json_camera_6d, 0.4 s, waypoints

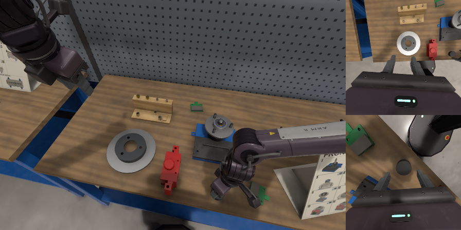R 182 275 607, 1 63 77, -81 46 -37, 74. L -233 -69 401, 0 38 93, 94 32 -13, 43. Base. Head 0 50. Camera 720, 0 -64 -77
{"right": {"position": [0.182, 0.275, 0.607], "rotation": [0.587, 0.625, -0.515, -0.810, 0.457, -0.368], "gripper": 0.074}, "left": {"position": [-0.233, -0.069, 0.401], "rotation": [0.344, -0.868, 0.357, 0.939, 0.319, -0.129], "gripper": 0.043}, "base": [0.000, 0.000, 0.000], "head": [-0.001, 0.879]}

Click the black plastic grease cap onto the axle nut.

{"right": {"position": [0.181, 0.308, 0.646], "rotation": [0.586, 0.626, -0.514, -0.810, 0.450, -0.375], "gripper": 0.074}, "left": {"position": [-0.233, -0.070, 0.401], "rotation": [0.344, -0.869, 0.356, 0.939, 0.319, -0.130], "gripper": 0.043}, "base": [0.000, 0.000, 0.000], "head": [0.000, 0.879]}
